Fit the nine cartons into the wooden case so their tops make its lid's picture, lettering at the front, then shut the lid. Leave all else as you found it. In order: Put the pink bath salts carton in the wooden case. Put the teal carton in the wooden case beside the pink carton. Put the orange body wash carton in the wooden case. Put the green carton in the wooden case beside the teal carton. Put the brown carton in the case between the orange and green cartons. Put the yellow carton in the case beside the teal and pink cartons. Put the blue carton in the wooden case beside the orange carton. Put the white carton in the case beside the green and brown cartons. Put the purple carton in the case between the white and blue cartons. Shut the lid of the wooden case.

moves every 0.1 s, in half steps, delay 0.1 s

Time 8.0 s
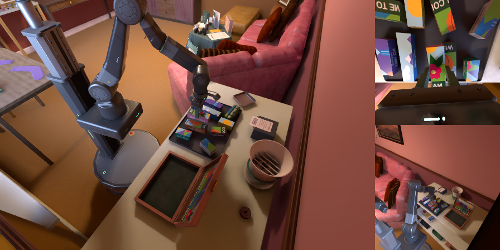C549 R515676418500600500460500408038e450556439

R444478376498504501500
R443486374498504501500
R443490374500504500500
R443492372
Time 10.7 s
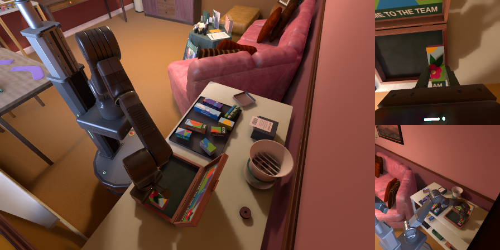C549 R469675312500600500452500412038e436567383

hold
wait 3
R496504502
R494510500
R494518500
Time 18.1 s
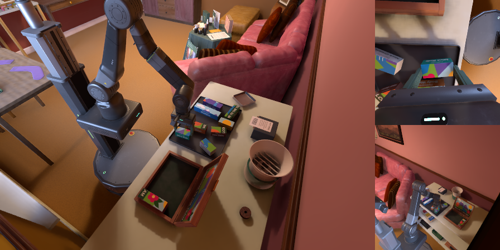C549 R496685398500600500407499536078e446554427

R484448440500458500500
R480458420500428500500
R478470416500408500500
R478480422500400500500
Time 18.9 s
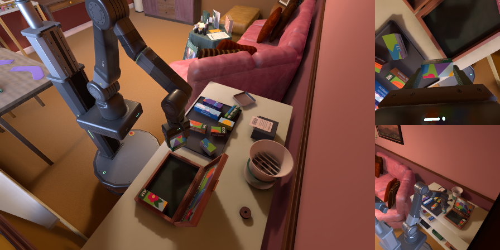C549 R489671370500600500421500438078e437552416

R481494428500396500500
R481492428500396500500
R480492426498396501500
R478492427497396499500
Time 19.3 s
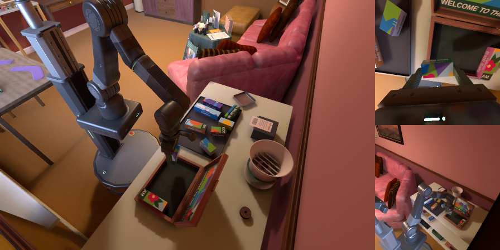C549 R486670354500600501486501401078e438554408

R481494428499396498500
R480494426500398500500
R478498416498402501500
R476500410498412501500
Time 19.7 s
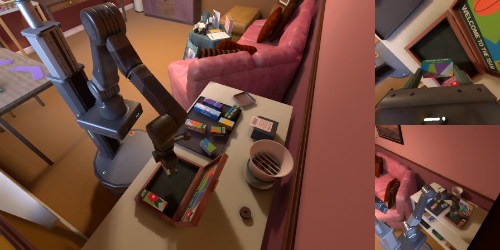C549 R482669338500600501558501418078e437558400

R477508419500442500500
R482516436500472500500
R490520465
R495518489
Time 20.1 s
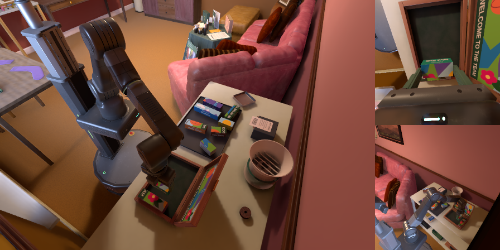C549 R477671322500600501587501451078e438564389

R498512501
R499508503
hold
hold
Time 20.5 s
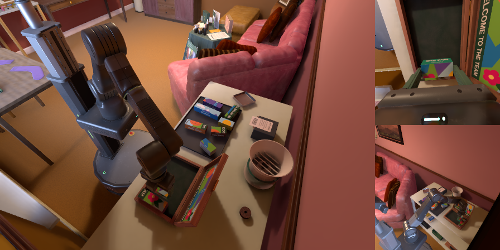C549 R477675319500600501588501452078e439566387

hold
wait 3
R500496504
hold
hold
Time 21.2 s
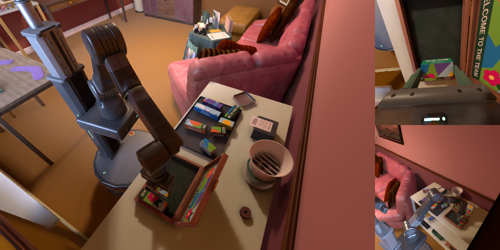C549 R477675319500600500588501452078e439566387

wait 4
R499502498
R500506494497498499500
R498510496
R498510501
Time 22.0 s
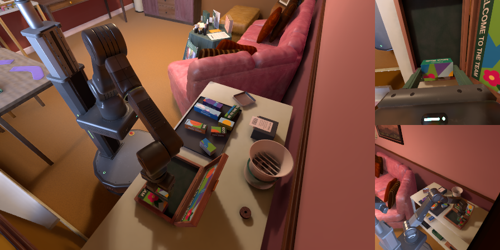C549 R477676318500600500588500453078e440566386

R499512503
R499514503
R499516503
R498516501
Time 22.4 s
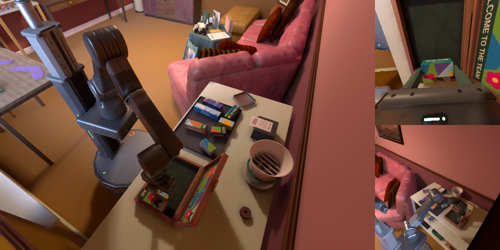C549 R477679318500600499588500453078e440567386

R498518501
R499518503
R498518501
R497516499
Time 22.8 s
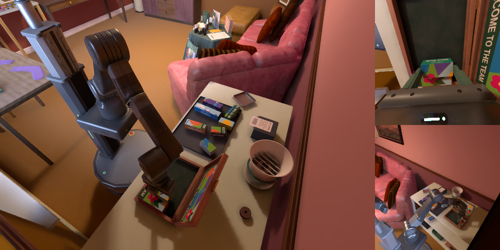C549 R477683318500600499588500453078e441569384

R497512499
R498506501500500500505
hold
hold
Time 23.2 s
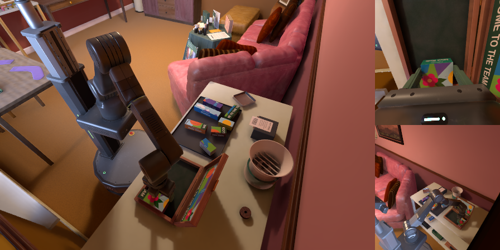C549 R476686317500600500588500453078e442571383

hold
hold
hold
R499484503
R500470506
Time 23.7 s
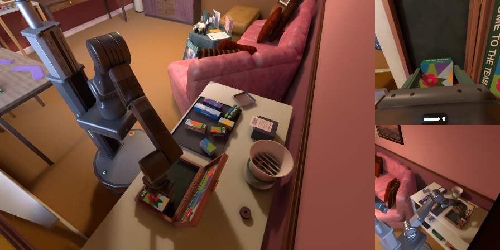C549 R476686317500600500588500453083e442571383

R507458523
R517456545500494500500
R530458578500478500500
R540468607500458500497
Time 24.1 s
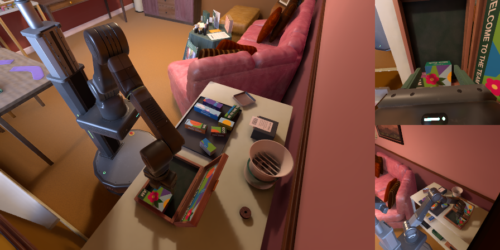C549 R479678324500600499590500456083e441566388

R548478625500436500500
R548486632500422500500
R551492633502416499500
R549494633503414501497
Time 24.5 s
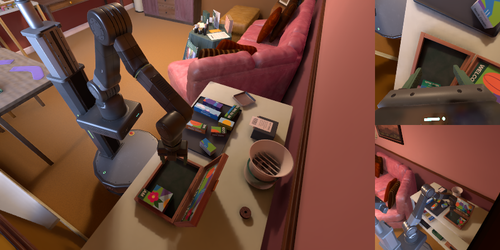C549 R489674350500600499600500504080e441558403

R551494633500414500500
R551492633502414499497
R549494633502416499500
R551496633502418499497
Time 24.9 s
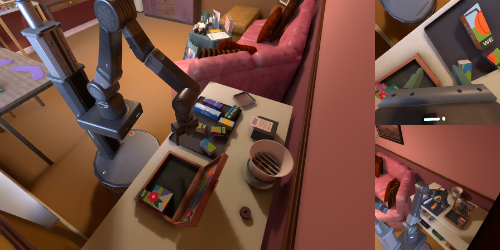C549 R500673378500600500578501562074e443554418

R550500631502428499500
R546504622502444499497
R537512599502468499500
R527520571502486499497
